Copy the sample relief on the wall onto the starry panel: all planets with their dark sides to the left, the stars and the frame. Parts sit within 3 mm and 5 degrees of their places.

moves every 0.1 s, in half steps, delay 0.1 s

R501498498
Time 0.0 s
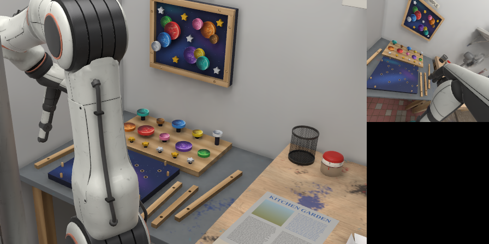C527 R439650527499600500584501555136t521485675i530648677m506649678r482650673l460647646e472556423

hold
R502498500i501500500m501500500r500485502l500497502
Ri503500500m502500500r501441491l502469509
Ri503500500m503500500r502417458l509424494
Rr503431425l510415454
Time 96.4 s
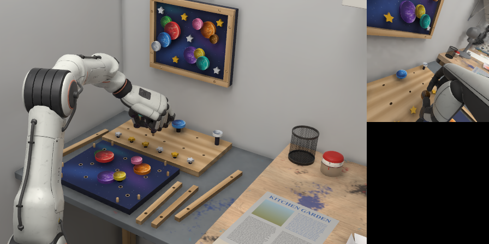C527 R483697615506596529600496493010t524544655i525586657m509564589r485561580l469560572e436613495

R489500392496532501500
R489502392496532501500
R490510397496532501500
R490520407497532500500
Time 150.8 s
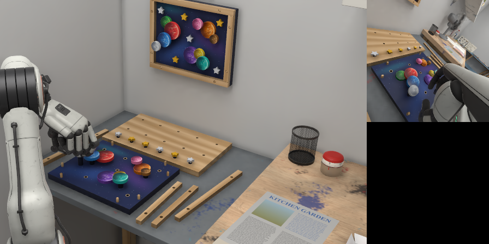C527 R425704581500600500597500477019t524538654i524595656m509561605r486557594l470556584e421611488

Rt499472521i500530521m498513544
Rt501461520i504544516m498553565
Rt498461509i509536506m500581552
Rt498475500m502570524
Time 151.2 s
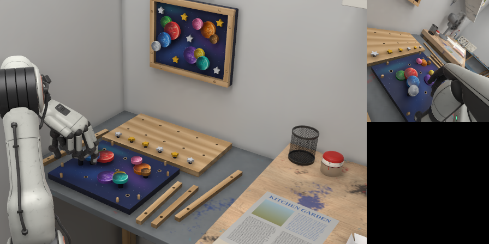C527 R425704581500600500597500477091t524503678i526638679m507594667r486557594l470556584e421611488

Rt498488498i506506499
Rt499495498m501511499
hold
Rm500502500
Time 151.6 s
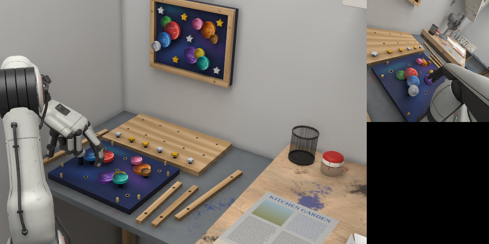C527 R425704581500600500597500477136t522486675i533649677m509648678r486557594l470556584e421611488

Rt500499500
hold
hold
hold
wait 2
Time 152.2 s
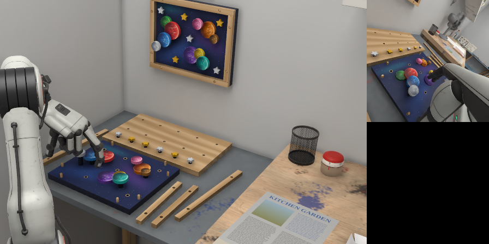C527 R425704581500600500597500477136t521484675i533649677m509649678r486557594l470556584e421611488

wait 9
R511488505500496500500t500511502i500491501m500494500
R523476515500492500500t500516502i500486501m500489500
R546464533498484501500t500515501i500486501m500488500
R568462550500472500500t500510500i500488500m500488500
R577470556501466502500t500510500i500489500m500488500
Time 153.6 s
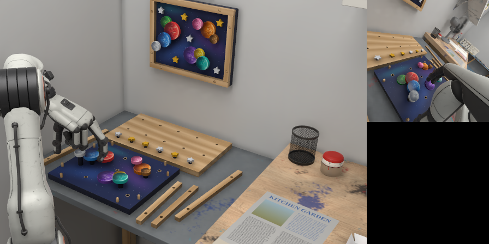C527 R430699585500600500599500484116t522499677i533635678m509639678r486557594l470556584e423611488

R578482557501462502500t500511500i500489500m500488500
R577492556502462499500t500511500i500489500m500488500
R577498556503462498500t500509500i500489500m500488500
R577502556504462499500t500509500i500489500m500488500
